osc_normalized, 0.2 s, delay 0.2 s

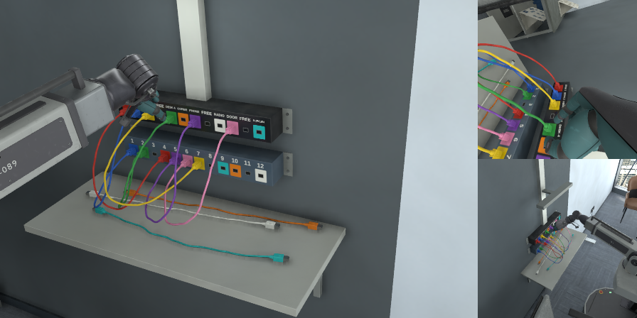R 720 -7 314, 64 -13 -76, 27 96 6, 9, tips 16 28 122, 15 69 123, 6 35 82, -8 30 74, -18 31 67. Base. Camera -254 -810 820, 76 45 -46, 49 -87 -5

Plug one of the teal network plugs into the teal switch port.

[0.000, -0.296, -0.023, 0.014, 0.027, -0.164, 0.81, 0.000, 0.000, 0.000, 0.000, 0.000, 0.000, 0.000, 0.004, 0.006, -0.006, 0.007, 0.013, -0.002, 0.006, 0.011, 0.000, 0.000, 0.000]
